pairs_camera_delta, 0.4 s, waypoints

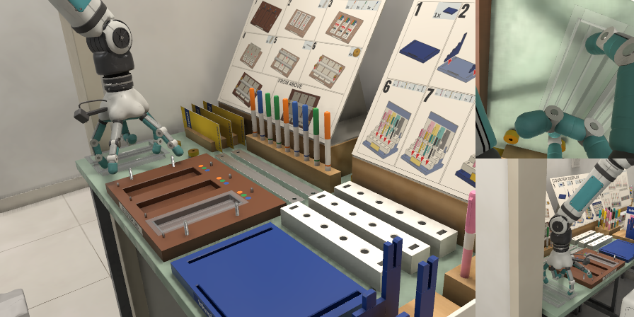R -227 -4 1004, 12 94 32, 10 -34 94, 118, tips 0 -119 127, 58 -19 147, -13 -17 94, -36 49 147, -111 -36 129. Base. Camera 392, -9 -92 -39

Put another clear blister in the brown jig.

position x=+1 y=+5 z=+2 rotation rx=+0.5 ry=-0.1 rz=-0.1 grip=+5 thumb thumb_x=+0 thumb_y=-1 thumb_z=+0 index index_x=+10 index_y=-4 index_z=+0 middle middle_x=+0 middle_y=+0 middle_z=+1 ring ring_x=-6 ring_y=+9 ring_z=+0 little little_x=+0 little_y=+0 little_z=+0 | base forward=+0 left=+0 turn_left=+0.0
